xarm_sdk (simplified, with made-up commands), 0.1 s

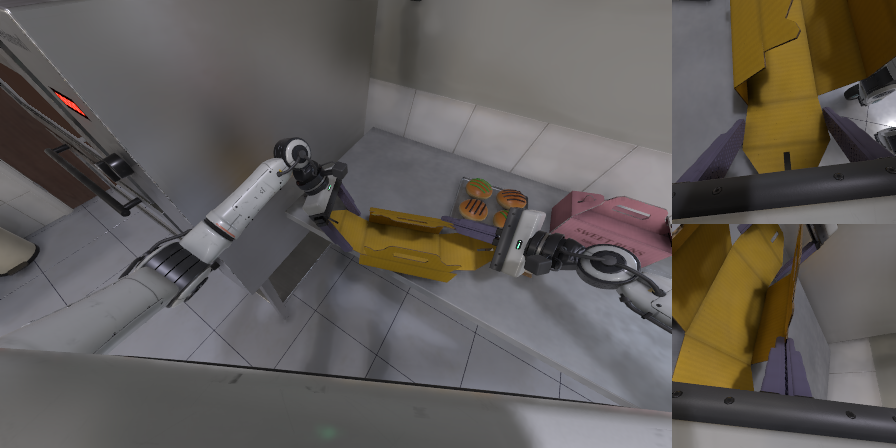R 499 -238 89, 63 65 -43, 62 -9 78, 1. L 504 -6 24, -8 -52 -85, -99 16 0, 111. Base. Camera 143 6 524, 60 5 -80, 8 -100 0
right.set_servo_cartesian([499.4, -238.1, 89.1, 118.8, -27.1, 121.7])
right.set_gripper_position(5)
left.set_servo_cartesian([504.5, -6.1, 23.9, -180.0, -31.7, -98.9])
left.set_gripper_position(738)
base.move(0.0, 0.0, 0.0)

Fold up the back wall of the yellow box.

right.set_servo_cartesian([499.5, -239.0, 85.2, 120.1, -27.1, 120.6])
right.set_gripper_position(197)
left.set_servo_cartesian([506.2, -8.1, 23.6, -180.0, -32.0, -97.6])
left.set_gripper_position(718)
